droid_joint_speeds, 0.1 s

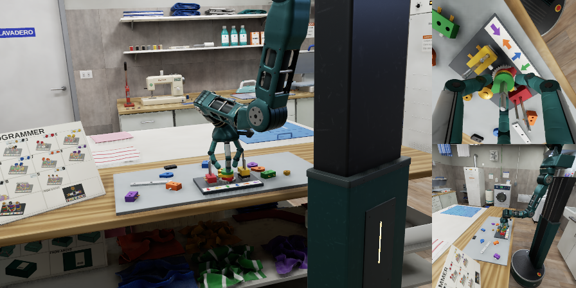R joints -5 9 92 -41 -102 -92, 430 -45 82, 0 -1 -100, 3 100 -1, 48, tips 0 -33 152, 28 16 152, -28 16 152. Torso joints 835. Base. Camera -599 735 473, 79 -57 -23, -59 -80 -5

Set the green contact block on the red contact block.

[0.00, 0.06, 0.48, -0.10, -0.40, -0.38, 0.64, 0.000, 0.000, 0.000, 0.000, 0.000, 0.000, 0.000, 0.000, 0.000, 0.000, 0.000, 0.000, 0.00]
